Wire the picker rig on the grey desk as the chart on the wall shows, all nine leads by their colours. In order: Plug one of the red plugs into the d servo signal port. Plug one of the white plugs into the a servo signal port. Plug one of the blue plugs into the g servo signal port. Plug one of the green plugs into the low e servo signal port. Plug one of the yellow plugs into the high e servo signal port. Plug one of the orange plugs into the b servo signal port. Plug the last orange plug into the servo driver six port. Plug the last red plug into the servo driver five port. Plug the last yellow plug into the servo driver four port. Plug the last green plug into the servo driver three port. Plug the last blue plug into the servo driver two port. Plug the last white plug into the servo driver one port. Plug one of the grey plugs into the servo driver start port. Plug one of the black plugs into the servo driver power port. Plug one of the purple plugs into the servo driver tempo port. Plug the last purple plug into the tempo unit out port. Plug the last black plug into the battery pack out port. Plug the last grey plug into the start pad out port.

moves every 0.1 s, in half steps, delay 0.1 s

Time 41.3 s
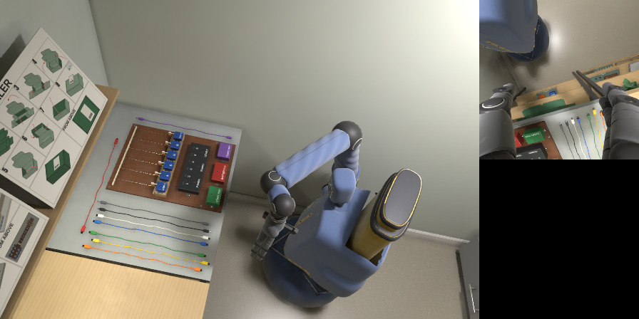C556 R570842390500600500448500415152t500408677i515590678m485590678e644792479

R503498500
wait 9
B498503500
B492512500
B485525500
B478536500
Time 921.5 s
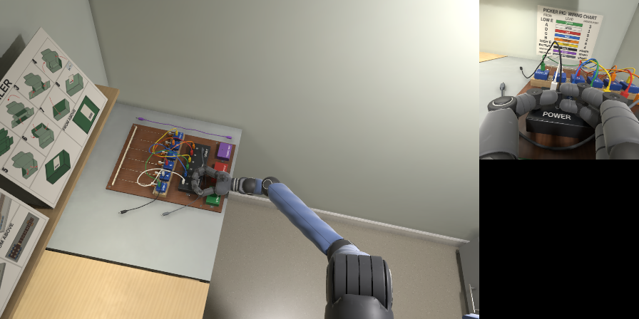C556 R492873465402514514513492599003t500486659i515510660m485512661e635824365

R501498499499502499500t500515490i500488493m500486492
R500494497500502497500
R500492497500502497500t500515491i500489494m500487493
R501490499500502497500
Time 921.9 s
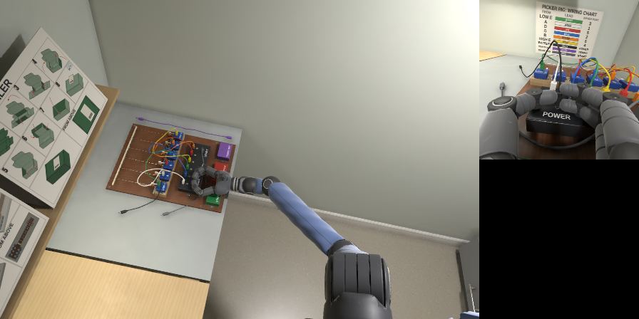C556 R492873466403517515514492599003t500486660i515510660m485512662e636824364

R503490497500502494500t500514491
R506490497
R508496497
hold
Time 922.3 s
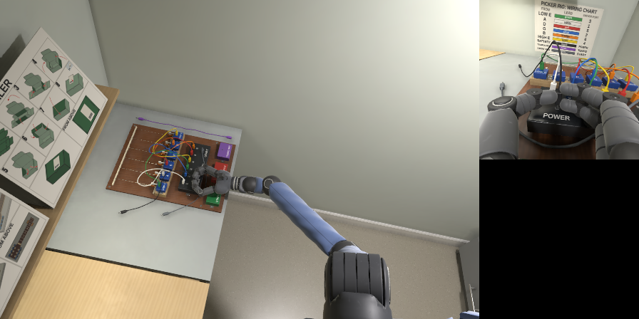C556 R493872465403519516514492599003t500486660i515510661m485512662e638824363

hold
hold
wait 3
R501496496
hold
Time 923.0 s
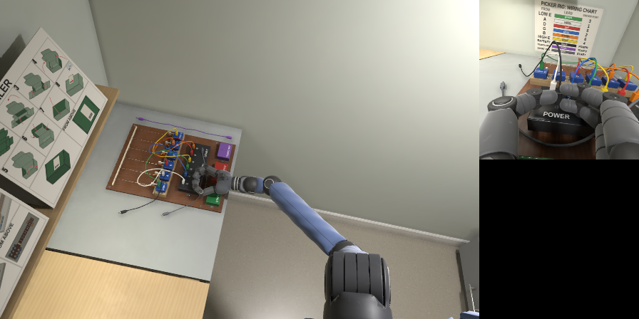C556 R493872465403519516514492599003t500486660i515510661m485512662e638824363

hold
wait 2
R500500497
hold
R501500499
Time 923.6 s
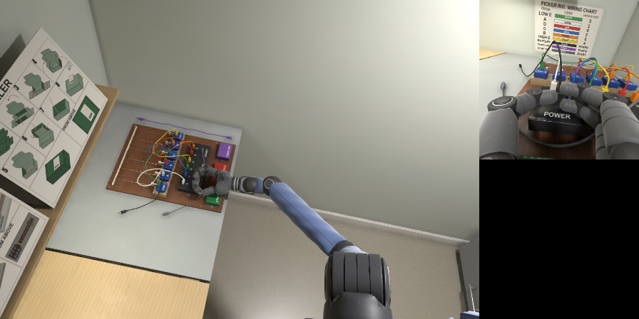C556 R493872465403519516514492599003t500486660i515510661m485512662e638824363

R501502499
R501496499
hold
hold
hold
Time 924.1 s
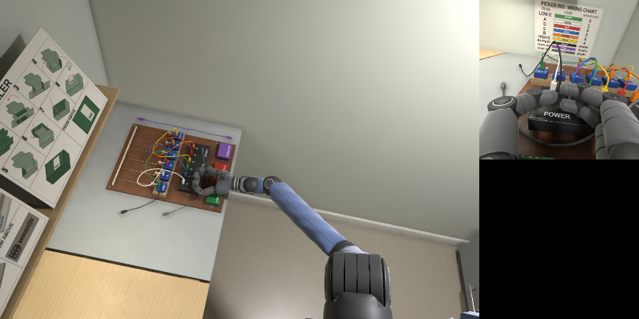C556 R493872465403519516514492599003t500486660i515510661m485512662e638824363

hold
hold
R497496497
R496496499497500500500
R496498499496500499500
